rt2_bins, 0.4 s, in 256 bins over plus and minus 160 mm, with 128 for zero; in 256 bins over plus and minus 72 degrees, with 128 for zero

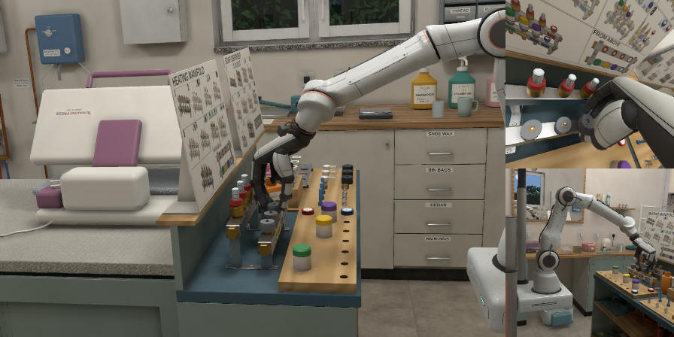R 661 -83 973, 0 5 -100, 82 -58 -3, 33, tips 21 39 177, 34 94 178, 9 94 178, -14 57 91, -30 56 82. Base. Camera 450 1349 1435, 17 -95 -25, -98 -17 -5

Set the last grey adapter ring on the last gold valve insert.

0 128 128 128 128 128 112 233 129 137 126 127 125 127 128 125 126 128 128 126 128 129 125 128 128 128
